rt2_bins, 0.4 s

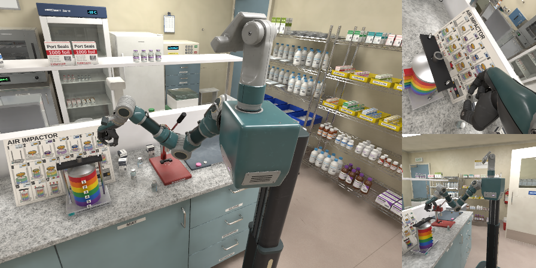R 534 -354 261, -2 1 -100, 85 -52 -2, 5, tips 18 31 107, 18 59 108, 6 44 71, -10 41 63, -21 39 57. Base. Camera 302 597 789, -17 -88 -45, -99 16 5

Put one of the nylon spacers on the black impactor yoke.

0 209 161 137 127 128 89 248 128 128 128 128 128 128 128 128 128 128 128 128 128 128 128 128 128 128
